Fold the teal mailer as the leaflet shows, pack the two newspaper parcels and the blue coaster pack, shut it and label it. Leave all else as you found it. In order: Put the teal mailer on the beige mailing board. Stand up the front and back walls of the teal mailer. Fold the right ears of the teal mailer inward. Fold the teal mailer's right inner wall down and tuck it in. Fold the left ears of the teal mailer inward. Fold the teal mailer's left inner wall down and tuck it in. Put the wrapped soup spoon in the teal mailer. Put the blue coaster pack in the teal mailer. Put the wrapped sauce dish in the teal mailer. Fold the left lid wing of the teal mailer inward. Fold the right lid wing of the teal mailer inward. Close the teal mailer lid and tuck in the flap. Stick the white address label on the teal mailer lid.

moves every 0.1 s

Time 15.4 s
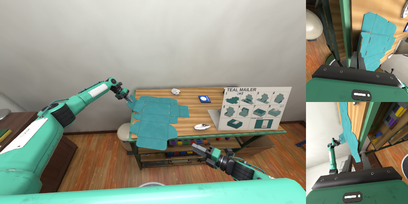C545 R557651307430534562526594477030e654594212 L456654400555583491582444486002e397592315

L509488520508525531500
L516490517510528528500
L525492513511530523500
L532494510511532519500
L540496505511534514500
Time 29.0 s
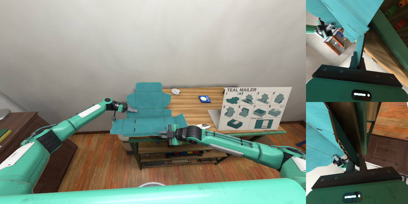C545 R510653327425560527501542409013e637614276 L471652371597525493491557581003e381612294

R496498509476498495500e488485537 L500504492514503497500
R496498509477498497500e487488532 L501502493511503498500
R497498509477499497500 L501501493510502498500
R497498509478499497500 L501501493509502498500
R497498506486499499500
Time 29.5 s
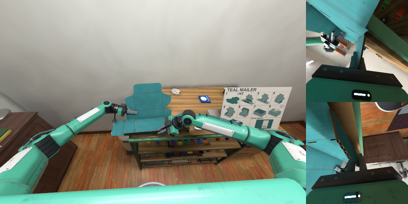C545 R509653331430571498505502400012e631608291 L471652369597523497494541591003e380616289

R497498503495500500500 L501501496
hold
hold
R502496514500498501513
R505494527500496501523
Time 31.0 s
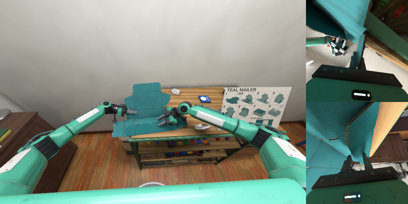C545 R510654350429570498510507401035e625609298 L470652370598522499492540591003e379616288

hold
hold
hold
hold
R499504504
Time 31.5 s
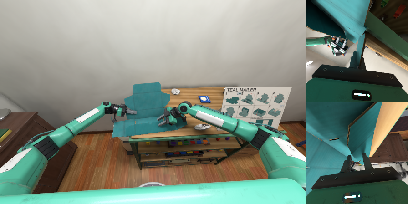C545 R510654350429570498510507401035e624610298 L470652370598522499492540591003e379616288

R499506504
R499509503
R499511503
R499512503
R499513502
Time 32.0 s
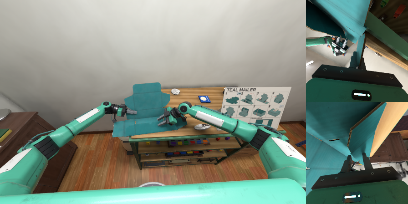C545 R509655351428569498509507401034e624610298 L470652370598522499492540591003e379616289

R499513502
R499513502
R499514502
hold
hold
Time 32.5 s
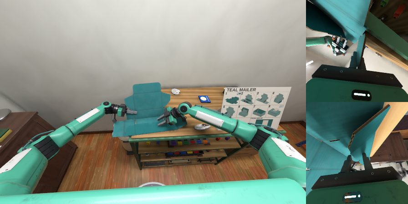C545 R509655351428569498509507401034e624611298 L470652370598522499492540591003e380616289

hold
R499514501
hold
R499514501
hold
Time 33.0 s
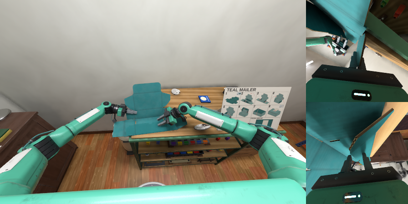C545 R509655351428569498509507401034e624611298 L470652370598522499492540591003e380616289

hold
R499514501
hold
R499514500
hold
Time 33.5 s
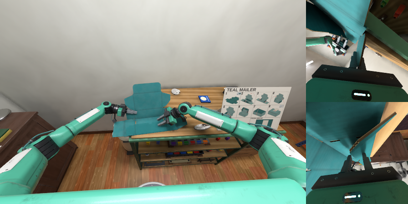C545 R509655351428569498509507401033e624611298 L470652370598522499492540591003e380616289

R499515500
hold
hold
hold
hold
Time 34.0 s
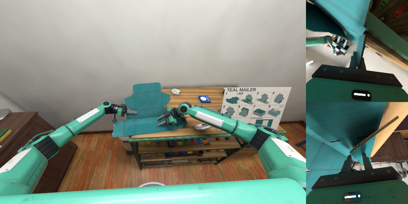C545 R509656351427569499509507401033e624611298 L470652370598522499492540591003e380616289

hold
hold
hold
hold
R499515499
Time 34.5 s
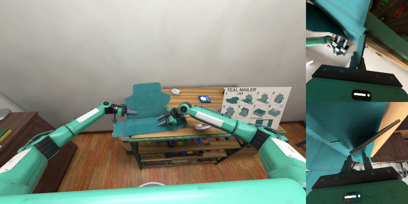C545 R509656351428569499509508401033e624611298 L470652370598522499492540591003e380616289

hold
hold
hold
hold
R500515499
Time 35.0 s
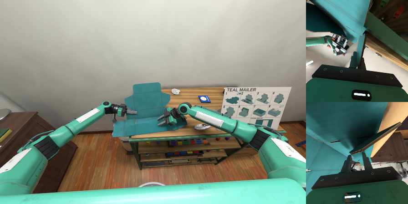C545 R509656351427569499509508401033e624611298 L470652370598522499492540591003e380616289

hold
hold
hold
hold
hold
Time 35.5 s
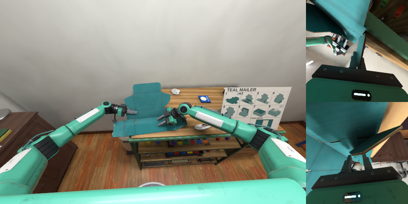C545 R510656351427569499509508401033e624611298 L470652370598522499492540591003e380616289

hold
R500497495501500497503
R500494490501500495507
R499492487501500496500
R500492484499500498500
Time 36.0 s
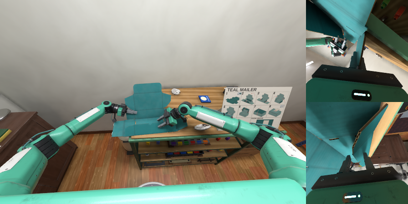C545 R510653346431572498509506401040e625609297 L471652369597523497493541591003e379615289

R502490481
R504491478499500500500
R507492473500500500500
R508493471501500500500
R505495481
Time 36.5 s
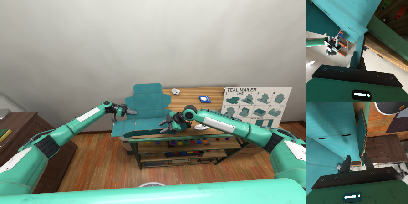C545 R513649334431572498509506401040e632607292 L471652369597523495495541591003e380616289

R502498492
hold
hold
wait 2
R500501500
hold
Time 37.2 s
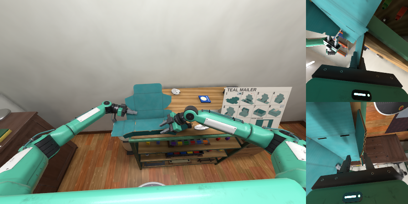C545 R513649333431572498509506401040e633607291 L471652369597523495495541591003e380616289

R500500499
hold
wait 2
R496505509498501500494e492501509
R492509518496501500495
R492509522498501500500
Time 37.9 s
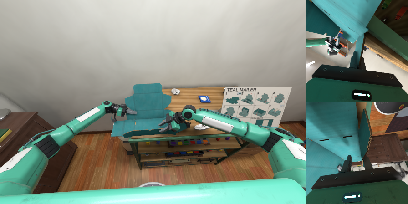C545 R511651337431572496508503400034e630607294 L471652369597523495495541591003e380616289

R495506521501500500504
R497505517503500500500
R498505514504500500500
R498505513504501500500
R499506512504501500495
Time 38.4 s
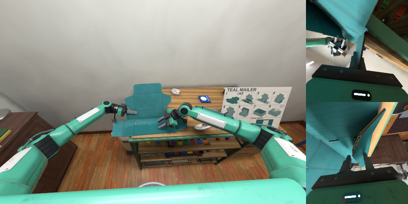C545 R510654346431572499508506401039e626609297 L471652369597524496494541591003e379615289

R499507510
R500508508503500500500
hold
hold
R501508504
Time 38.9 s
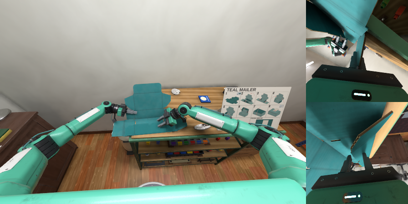C545 R510655349430571500509508401035e625610298 L470652370597523498493540591003e380616289

hold
hold
hold
R501508503
R501510503
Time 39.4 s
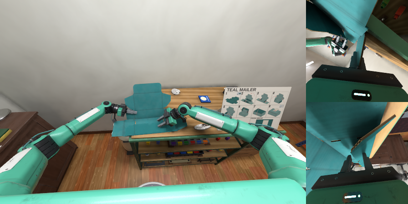C545 R510655349430571500509508401035e625610298 L470652370597523498493540591003e380616289

R501511503
R501512502 L502501497
R501513502
hold
R501513502
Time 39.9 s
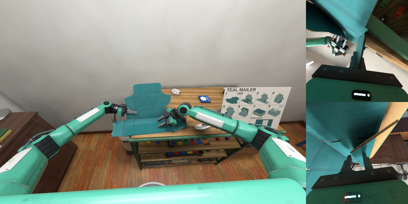C545 R510656350429571500509508401035e624611298 L470652370597523498493540591003e380616290

hold
R501513502
R501514502
hold
hold
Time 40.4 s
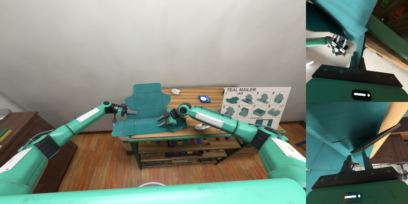C545 R510656350429571500509508401035e624611298 L470652370597523498493540591003e380616290

R501496497501501498500
R502493492501502498505
R502491488500502499500
R502491483499501499500
R503490480
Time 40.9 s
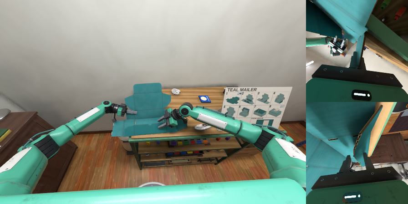C545 R510652344430572500507506400040e627609295 L471652369597523496494541591003e380615289

R504491477
R507491472
R508493471
R505496480
R502498492
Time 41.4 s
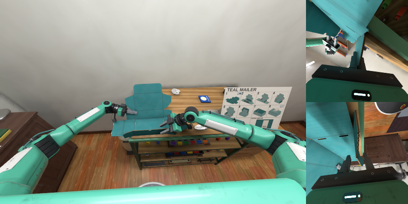C545 R513649332431572500507506400040e633607290 L471652369597523495495541591003e380616289

R500499499
hold
hold
hold
R512486502498500500500
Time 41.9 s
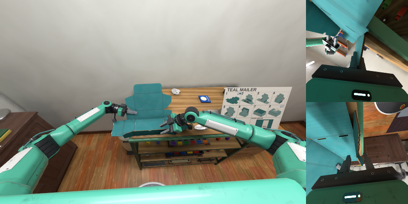C545 R513648332431572499507506400040e634607290 L471652369597523495495541591003e380616289

R525474507496500500460e514479497
R536479516496500501500e517478493
R540493525498500502500
R542504531499500503500
R539511534500499503500
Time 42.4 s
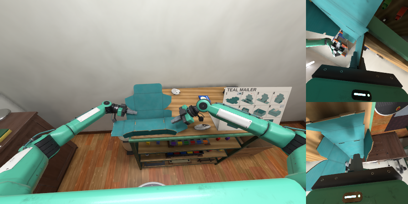C545 R533643345428570496507502400000e641598285 L471652369597523495495541591003e380616289

R535518536500499502500
R531521538
R521521541500499500500
R509519543500497500500
R500518544500495500500
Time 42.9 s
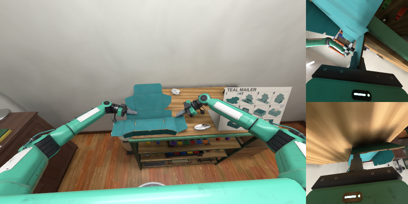C545 R545654367427568493511501401000e635603290 L471652369597523495495541591003e380616289

R495516542500494500500
R485511531500496499500
R475507517
R472502502501503499500e487503510
R476497490501507499500e501500500
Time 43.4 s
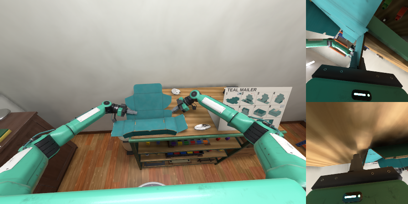C545 R535658377428569492513501401000e621608302 L471652368597523495495542591003e380616289

R485491479501510498500e516495489
R492488470501512496500
R489486469500517495500
R481488472500522494500
R472491480500525495500
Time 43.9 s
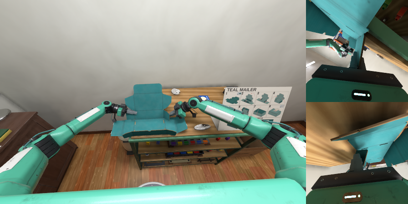C545 R527653363435575513482502402000e632603295 L471652369597523495495541591003e380616289

R469494487499525496500
R473498496499520498500e484520504
R477500501500514499500e474542495
R483502503500511499500e460569479
R487504507499511499500e454569475
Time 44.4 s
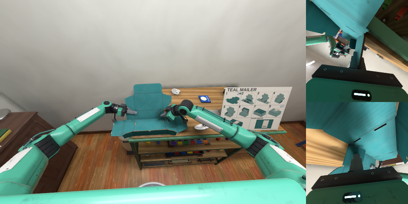C545 R515652363444577531455503411000e622618292 L471652369597523495495542591003e380616289

R488508510499511500500e453555480
R490506509500507500500e466532489
Re483515495
hold
hold
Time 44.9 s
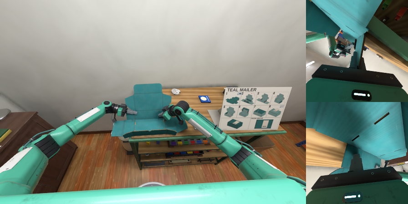C545 R512654366447577535447502415000e609634286 L471652369597523495495541591003e380616289

hold
hold
hold
R510497491500496500500e503504492
R521493484500491500500e512502486
R531493487500487501500
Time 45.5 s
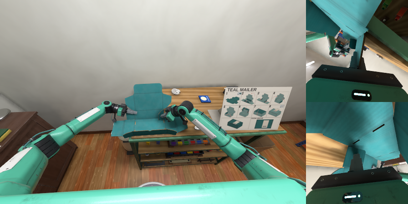C545 R517652362444577531455503411000e611635283 L471652369597523495495541591003e380615289

R535494492500483502540
R533492487500480503500
R527486475501477503500
R520479461501474504500
R513475449500474504500
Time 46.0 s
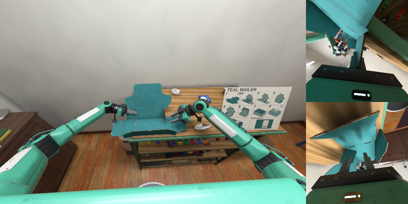C545 R532645349432573506493502400040e627626277 L471652369597523495495541591003e380615289

R508481441499481502500
R504491438499490501500
R501499436
R500506439500499500500
R499526461
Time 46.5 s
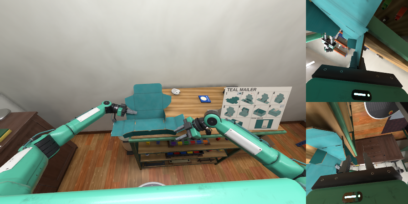C545 R533644318431572497507502400040e640619261 L471652369597523495495541591003e380616290

R499544489
R503535513
R507513527500500500505
R502500532500500500500
R492499530500500500506
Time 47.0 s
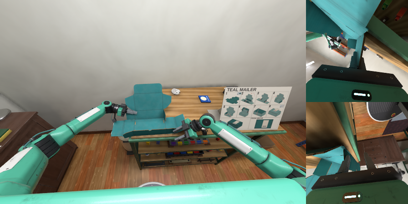C545 R534655328431572496507502400050e637623261 L471652369597523495495542591003e380615290

R481498525
R475499519
R472499511
R473499505500500500460
R477499499500500500460
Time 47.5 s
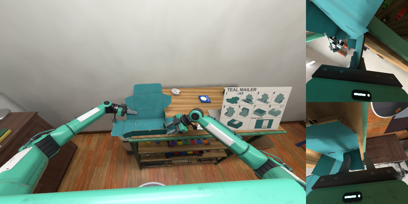C545 R522655335431572496507501400032e626630272 L471652369597523495495541591003e380616289

R481500495500500500464
R488500495
hold
R497499499
R498499499501500501497
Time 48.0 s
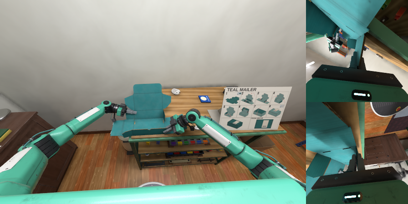C545 R518655334431572496507501400005e623632273 L470652369597523495495541591003e380615290

hold
hold
R498499499501499500508
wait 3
R498499500
hold
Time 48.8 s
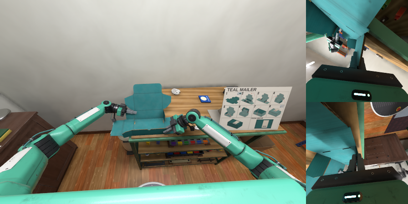C545 R518655334431573496506501400005e623632273 L470652369597523495495541591003e380615290

hold
R498499502501500501515
R499498505501501501521
R504493505
R513488504
R525486502502499499500
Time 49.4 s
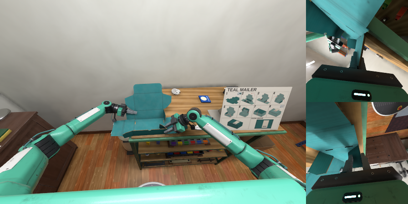C545 R520653336431572497505502400026e624631273 L471652369597522495495541591003e380616289

R534487500505496495500
R531489496516489485500 L501500498501501498500
R522489493528482474500 L500500498501500496500
R518490491534478468500 L499499499501500496500
R517490490534478468500 L498499499501500496500
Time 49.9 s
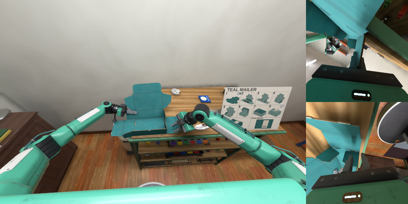C545 R534648334457589514534530411026e633620276 L470652369598519495497541591003e381617289

R518490491534478468500 L498499499501500496500
R518491491535478468494 L498499499501500496500
R519496491535478468500 L498499499501500496500
R520502492535479468500 L498499499501500495500e508510496
R520507492535479468500 L498499499501499495500
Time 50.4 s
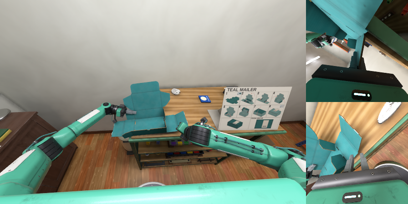C545 R544646329493579561583538460020e637615275 L470651369599512495500541591003e383620288

R520508493534479469480 L499499499501499495500e509512496
R521509493534479469500 L499499499501500494500
R520511494534480470500 L499499499501500494500e511512496
R515520502531487480500 L500500499
R510527512526495493500e496510492
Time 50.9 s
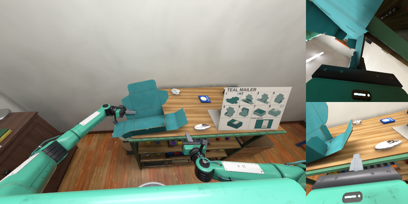C545 R554653327496533594600499505000e645612262 L468651369600504495503540591003e386624286

R504521528516499499500e490512506
R499508542e490507517
R497500549e491502521
R497498547500499500500e492500521
R497490535499495500500 L501501499501499501500
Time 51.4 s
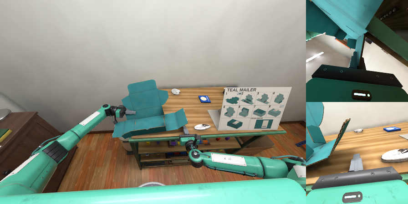C545 R554659348495519598600498506000e640616269 L469651369600504495503541591003e386624286

R496480521497490500500 L502501499501499503500e501503499
R492472508495483499500 L503502499501499505500
R487471501493478498512 L504502499501500507500
R482471498490475498500 L504503499501500508500
R478472498487476498540 L503503499500500508500
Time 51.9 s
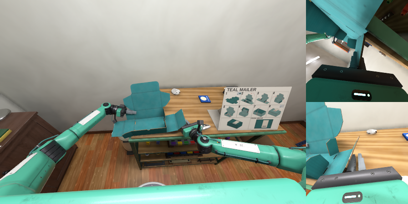C545 R549646353465530589593498537012e648599271 L470652369599514495499541591003e384623286

R476475499483484499500e505464521 L502502499500500507500
R475478500479493501535e495470532 L502502500500500506500
R476483501475506502500
R477488499471518503500 L499501499501499502500
R480496496471524506500
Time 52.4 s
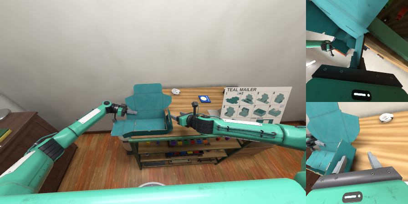C545 R537636353461560570591517537068e645587287 L471652369597522495496541591003e383621287

R484503494474525510500
R491505495483519509500e484507519
R497502497493509504500
L500500499
R500500499500500500500
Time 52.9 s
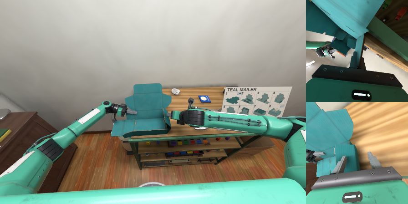C545 R533637352471573561594532506068e638589296 L471652369597522495495541591003e382620287

hold
R495500498498499501500 L500500498502500500500
R489501495495498503500 L500500498504500500500
R484503496492497505500 L500499496507500500500
R483506498490496506500 L500499495511500500500
